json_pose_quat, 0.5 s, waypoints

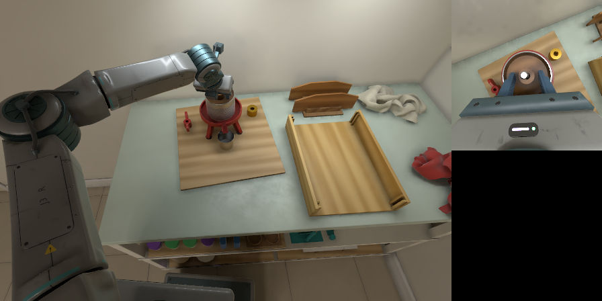R 733 -51 945, 48 -8 -87, -16 -99 0, 48. Camera 151 -135 1470, 56 7 -83, 7 -100 -4
{"arm": {"position": [0.733, -0.051, 0.945], "rotation": [0.021, 0.964, -0.077, 0.253], "gripper": 0.048}}

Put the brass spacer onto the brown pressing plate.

{"arm": {"position": [0.712, -0.056, 0.977], "rotation": [0.013, 0.966, -0.047, 0.253]}}
